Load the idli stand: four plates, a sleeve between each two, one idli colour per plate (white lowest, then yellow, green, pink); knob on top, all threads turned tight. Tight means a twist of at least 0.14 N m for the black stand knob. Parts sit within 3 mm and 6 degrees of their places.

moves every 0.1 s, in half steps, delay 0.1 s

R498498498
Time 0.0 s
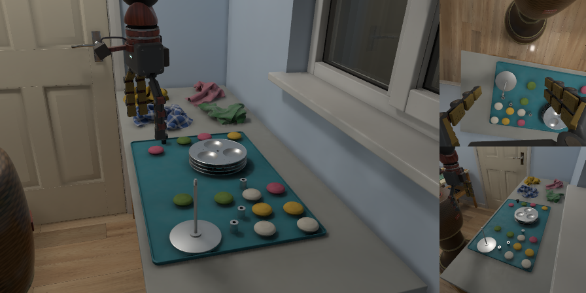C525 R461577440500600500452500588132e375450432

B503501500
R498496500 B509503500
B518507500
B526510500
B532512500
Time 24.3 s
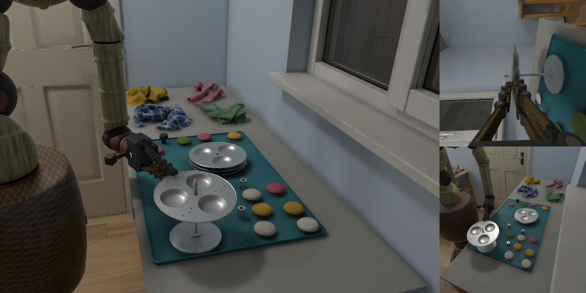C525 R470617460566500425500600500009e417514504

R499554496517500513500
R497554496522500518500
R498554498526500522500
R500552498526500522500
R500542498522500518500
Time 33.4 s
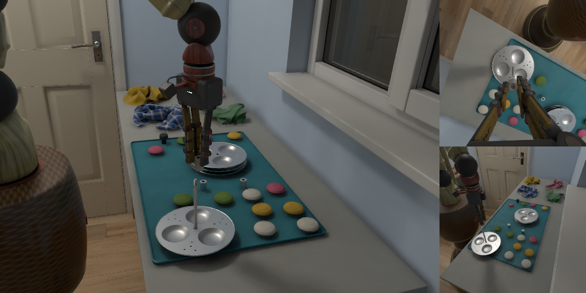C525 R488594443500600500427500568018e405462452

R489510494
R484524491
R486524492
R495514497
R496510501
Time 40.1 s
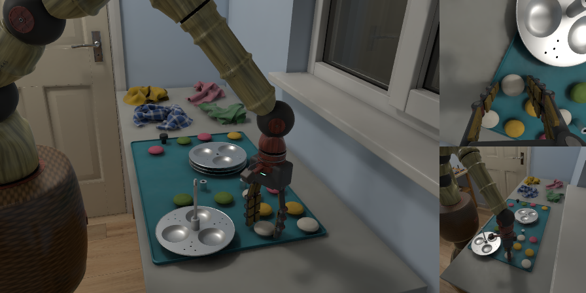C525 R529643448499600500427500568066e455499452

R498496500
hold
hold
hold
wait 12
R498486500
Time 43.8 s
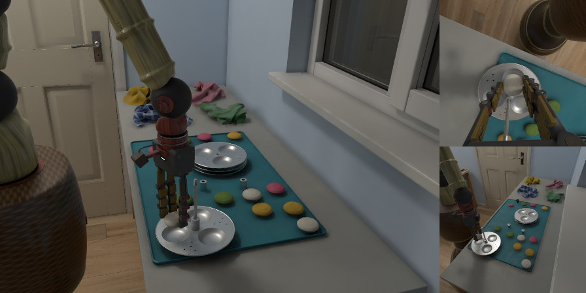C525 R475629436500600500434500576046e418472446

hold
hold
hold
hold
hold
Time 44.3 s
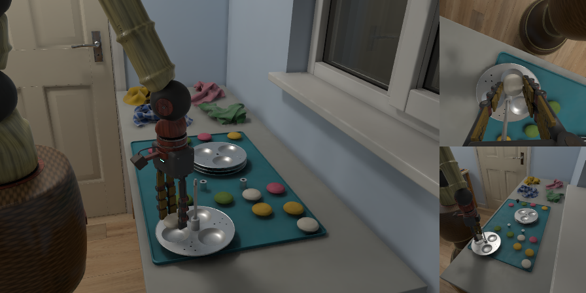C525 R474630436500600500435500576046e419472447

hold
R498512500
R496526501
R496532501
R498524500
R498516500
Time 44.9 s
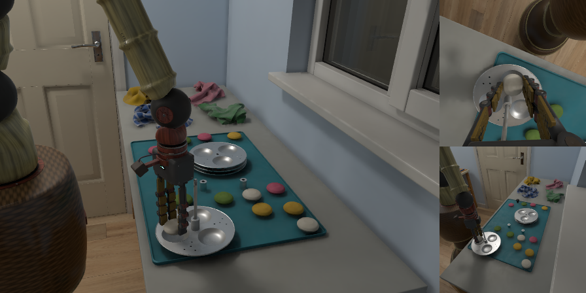C525 R474635436500600500435500576046e423475446

R496510501500500500516
hold
hold
hold
R498498500
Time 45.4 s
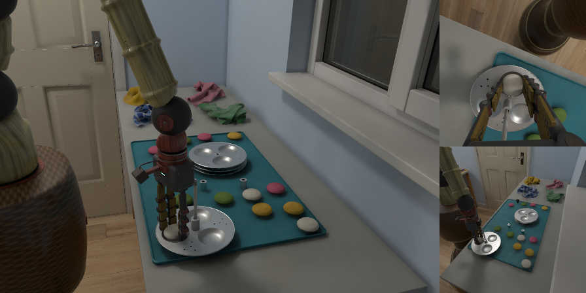C525 R474638436500600501435500576047e425477445

hold
hold
hold
hold
hold
R498484500
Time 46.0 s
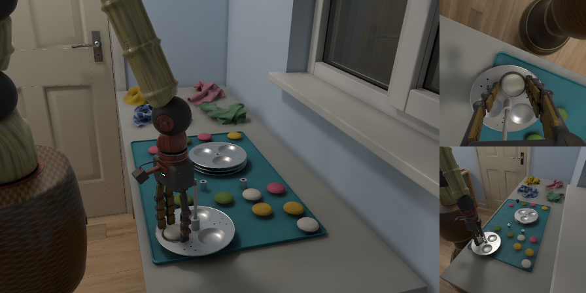C525 R474638436500600500435500576062e425477445

R500470502498498500500
R514454512498492500500
R533448526500484500504
R558460540500474500500
R576478547500466500500
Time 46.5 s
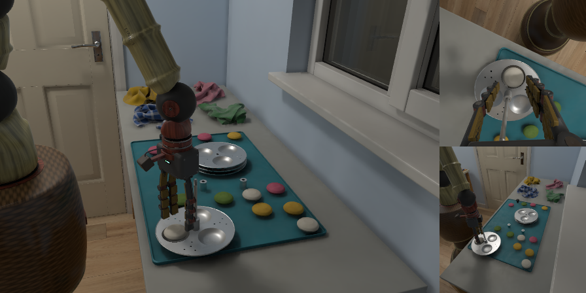C525 R478630439500600500430500572062e421474448

R587490543500462500500
R589494532502462500500
R589494522502462500500
R591494518502464498500
R592494514500464498500
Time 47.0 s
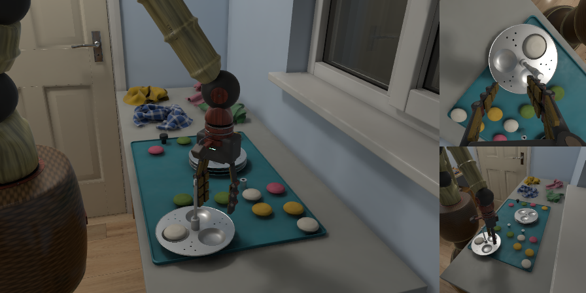C525 R501627448499600500410499544066e433479452

R594494511500462498500
R593496509502462498500
R593494507502462498500
R592494505500462498500
R593494507499464496500
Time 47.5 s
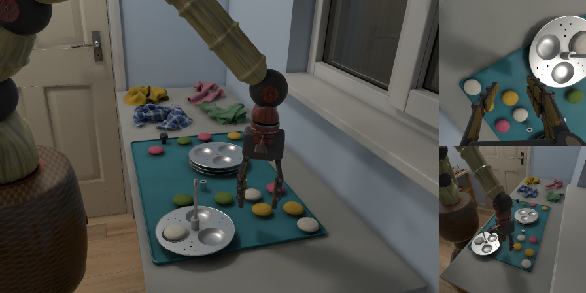C525 R526627451499600500401499511066e447490454

R593496507500464498500
R591498506500464498500
R580508506502466498500
R566520504502472498500
R539524503499484496500
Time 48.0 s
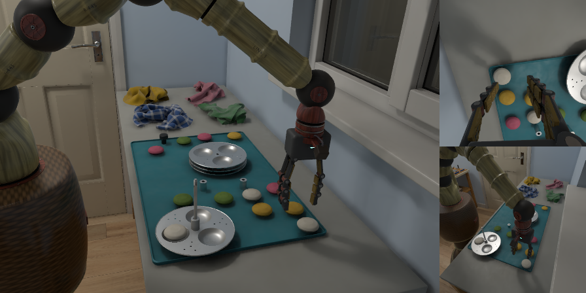C525 R551627453499600500403499478066e461505455

R513522502
R498508500
hold
R498496500
hold
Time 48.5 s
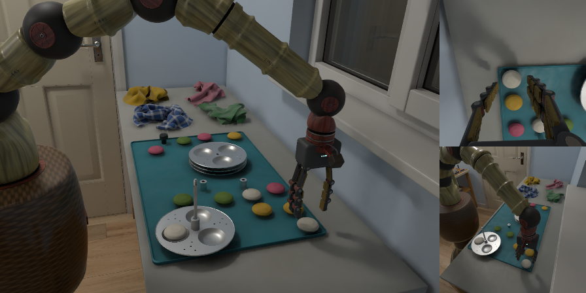C525 R556632453500600500404500471066e464511455

hold
hold
R498512500
R500530500
R500540500
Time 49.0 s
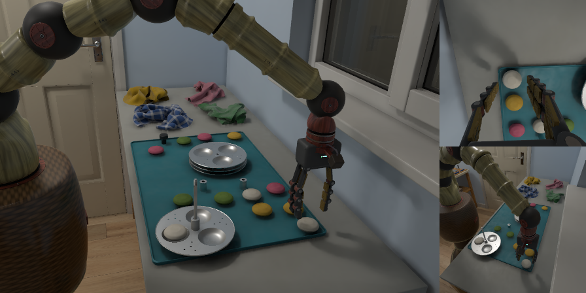C525 R557633453500600500404500471066e465512455

R500536500
R496528501502500500500
R496516501502500500480
R498506500
R498502500
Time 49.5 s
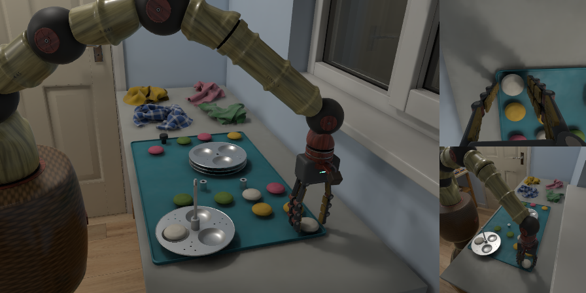C525 R557642453500600501404500471066e468518454

hold
hold
hold
hold
hold
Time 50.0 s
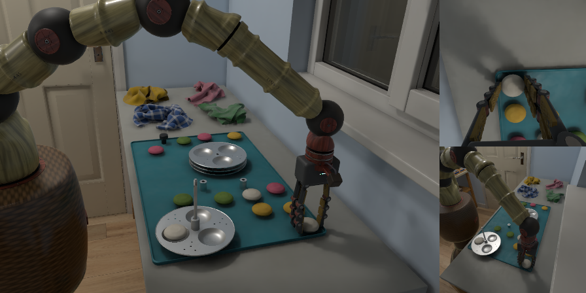C525 R557643453500600501404500471049e468518454

hold
R496486501
R496472501
R487450498500498500500
R475438494500494500500
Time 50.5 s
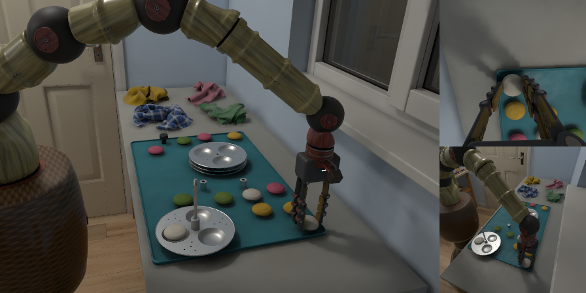C525 R557640453500600501404500471046e467517454

R448442485500488500500
R422458476500482500500
R407474472500478500500
R404484473498476500500
R404490473498476502500
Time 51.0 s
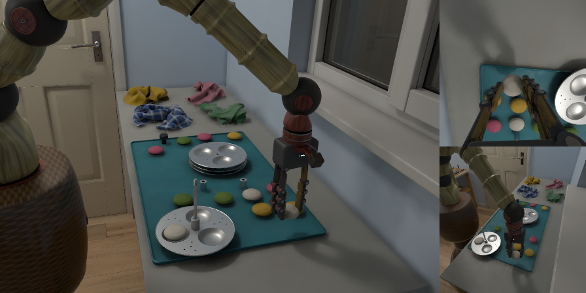C525 R540629448501600501410501457046e456500452

R403490471500476502500
R403490471500476502500
R401490471500478502500
R403490471498478502500
R406490473498476502500
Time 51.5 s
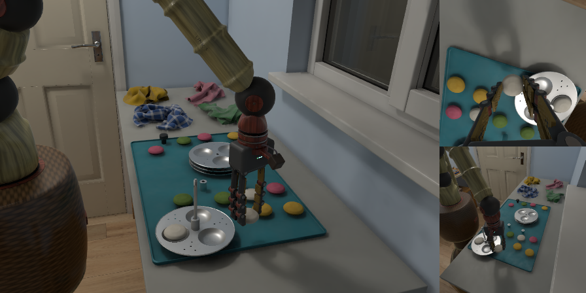C525 R514628440500600501421501439046e441486448

R414494475500478500500
R425500479500482500500
R450506485498490502500
R475510494498494502500
R492508499
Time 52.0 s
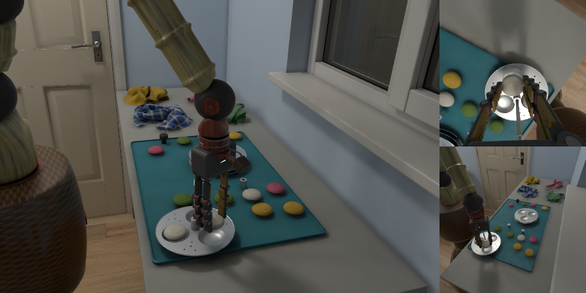C525 R496628434500600500432500427046e430479446

hold
hold
hold
hold
R500510498
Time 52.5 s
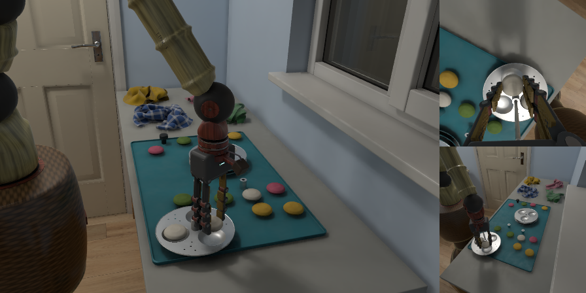C525 R496630434500600500432500427046e430480446

R502524498
R502530498
R500526500
R496518501
R496510501500500500516
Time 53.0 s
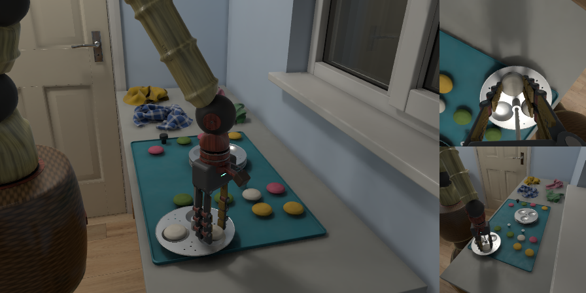C525 R496636434500600500432500427046e434483445

hold
R498498500
hold
hold
hold
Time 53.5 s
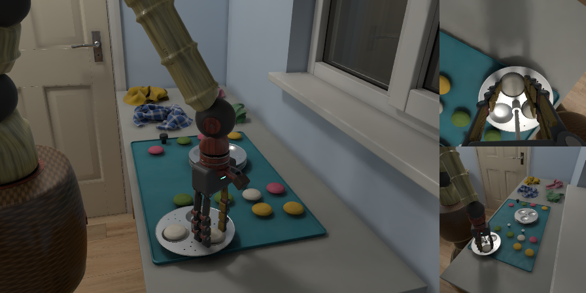C525 R496638434499600500432500427057e436484444

hold
hold
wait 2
R498486500
R501472504500502498500
R513454516500508498500
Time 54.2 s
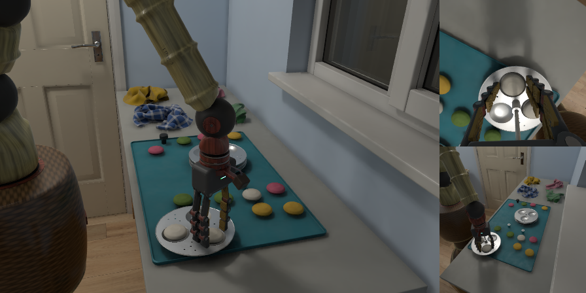C525 R496637434499600500432500427062e435484445

R526448532500514500504
R548458552500520500500
R566476569500528500500
R570488581502532500500
R563494586502534500500
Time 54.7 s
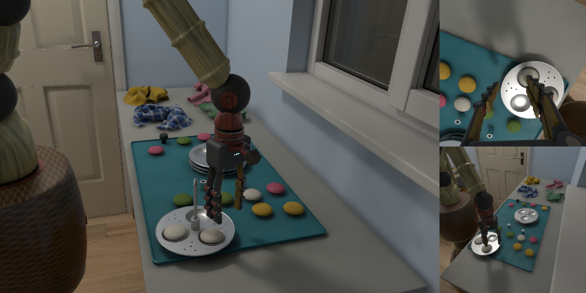C525 R506627444500600500422500438062e435482451

R551494592502534500500
R542492598502532498500
R531494602500532498500
R521496604500532500500
R517508592502528500500
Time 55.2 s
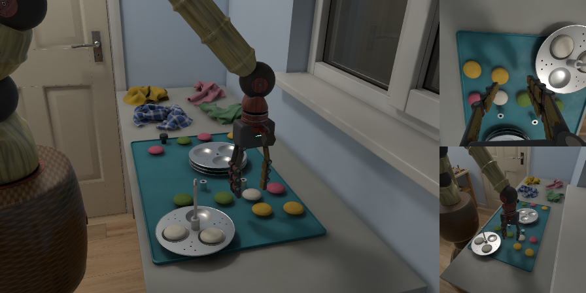C525 R520626469500600499406500465066e442487463

R511518573502522498500
R506526542502514498500
R501522516
R496512501
hold
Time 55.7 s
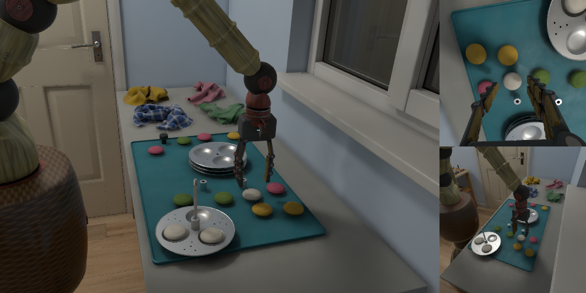C525 R524631485500600499402500481066e446492471

hold
R498498500
hold
hold
R499514508
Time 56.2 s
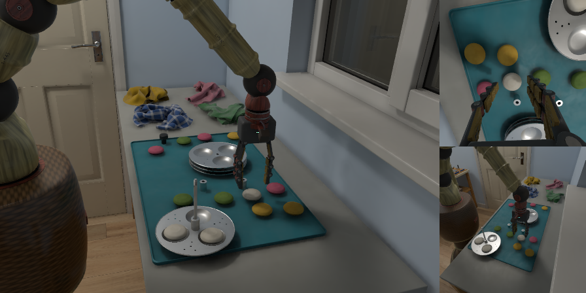C525 R523632485500600500402500481066e446493471

R499530514
R498542513
R499538504
R496528499
R496516499500500500480
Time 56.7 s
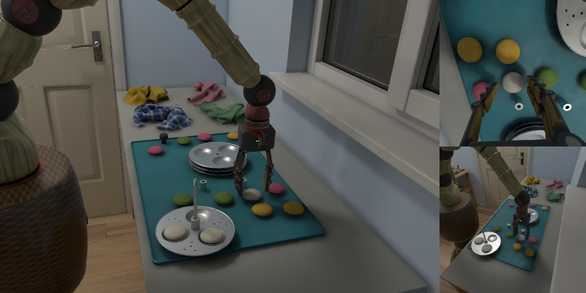C525 R524640487500600500402500481066e450498473

R498508498
R498504500
hold
hold
hold
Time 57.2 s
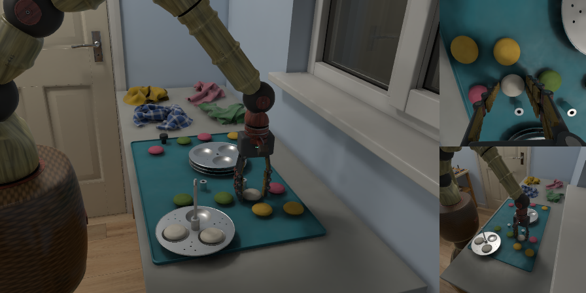C525 R524643487500600500402500481059e451499473

R498496500500500500491
R498496500500500500490
R498496500502500500505
R498496498502500500508
hold
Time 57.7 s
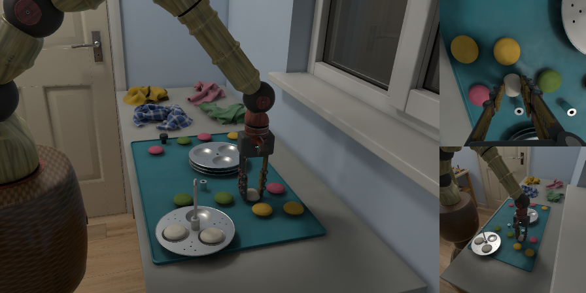C525 R524643487500600500402500481037e451499473

hold
hold
R498498500498500500496
hold
Re511500504
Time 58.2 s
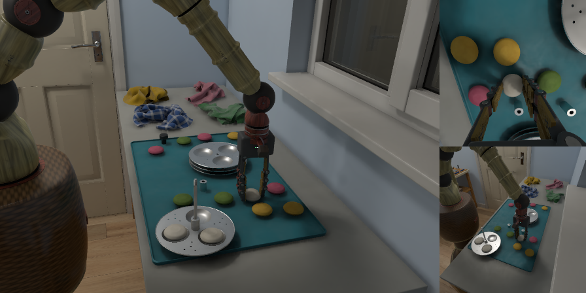C525 R524643487500600500402500481045e452499472

hold
R498496500
hold
hold
R498486500
R496474499
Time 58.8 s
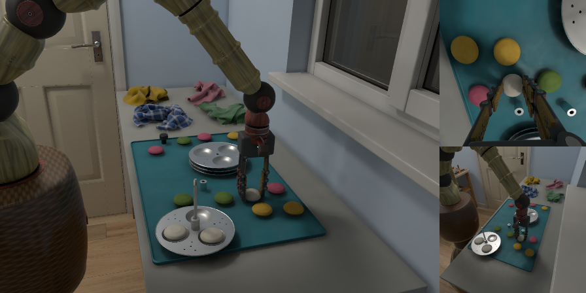C525 R524643487500600500402500481045e452499473

R491452494502504498500
R481438485500508498500
R464440468500518500500
R442458452500528502500
R432474441500532502500
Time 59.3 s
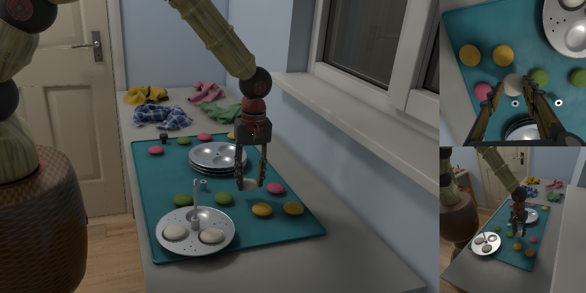C525 R520632483501600500401501488045e445490470

R432484439500532500500
R434488441500534500500
R432490439498534502500
R432488439498532502500
R432490441498532500500
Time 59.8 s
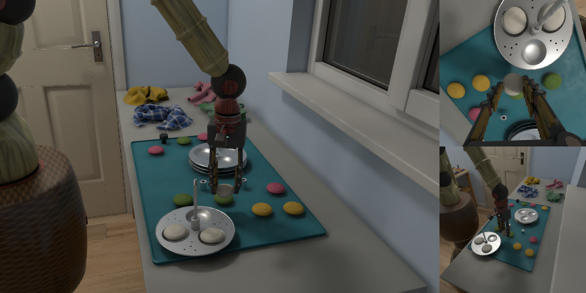C525 R502628467501600501402500518045e433480461

R437492446498530500500
R447498455500526500500
R464506470500516502500
R481512485498508502500
hold
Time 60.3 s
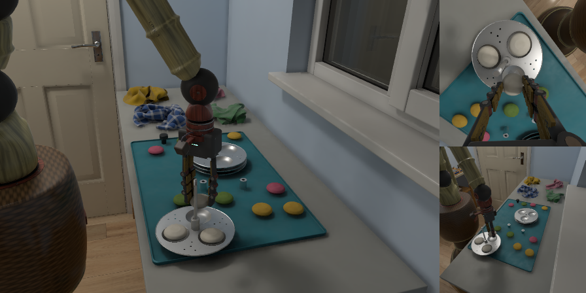C525 R488628455501600501409500541045e425476455

R498500500
hold
hold
hold
hold
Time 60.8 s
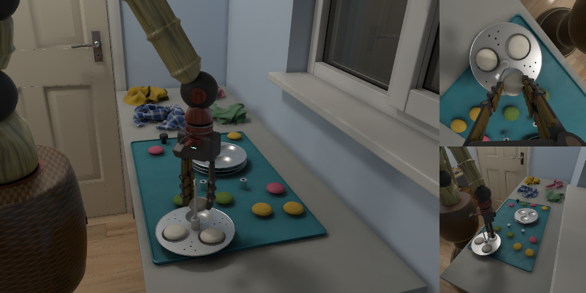C525 R487630454500600500409500542045e426476455

hold
hold
hold
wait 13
R496512499
R493526497
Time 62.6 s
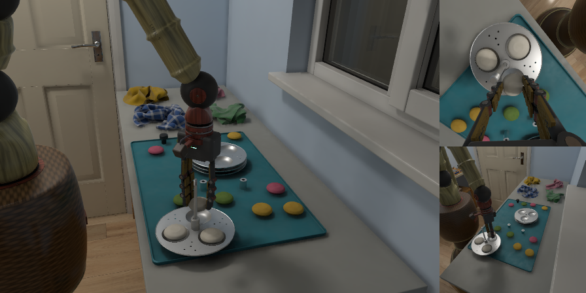C525 R487630454500600500409500542045e426476455

R496532499
R498526500
R496518501
R498508500500500498517
R498502500
